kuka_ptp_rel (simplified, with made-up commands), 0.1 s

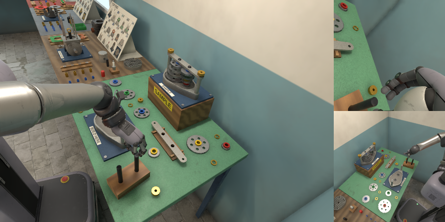R joints 158 43 25 131 83 71 -66, 433 -214 151, 0 0 -100, 70 -72 0, 25, tips 13 21 104, 20 58 106, 5 58 105, -8 34 55. Torso joints 660. Base. Camera 369 -567 636, 30 68 -67, 94 -32 10

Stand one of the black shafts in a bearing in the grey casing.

PTP_REL {A1 -1.00, A2 -0.14, A3 -0.41, A4 -0.16, A5 -1.07, A6 -0.63, A7 0.69}
GRIP(25.7)
